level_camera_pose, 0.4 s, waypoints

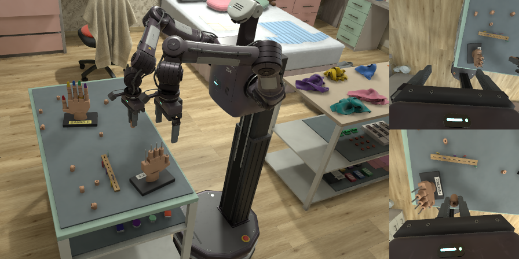R -170 879 1228, 0 100 0, -60 0 80, 20. L -24 713 970, 0 100 0, -49 0 87, 110. Base. Camera 1978, 6 59 81, 99 -10 0
R457720557500600500440500580020 L494678493500600500451500587110 B500500500

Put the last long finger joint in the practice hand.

R457720557500600500440500580000 B495578511
